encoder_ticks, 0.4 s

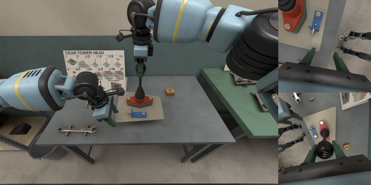R joints 132 2 -101 57 -68 92 -34, 580 -7 1070, -2 1 -100, 100 -5 -2, 49. L joints 112 42 -95 117 -92 69 -12, 435 110 915, 2 -26 -96, -100 -5 -1, 60. Torso joints 428. Base. Head 0 46. Camera 183 0 1339, 70 0 -72, 0 -100 0
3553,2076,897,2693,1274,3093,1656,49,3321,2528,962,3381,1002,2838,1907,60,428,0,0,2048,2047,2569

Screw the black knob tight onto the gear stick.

3593,2073,839,2702,1331,3061,2153,44,3328,2529,966,3384,1005,2843,1909,60,425,0,0,2048,2048,2569
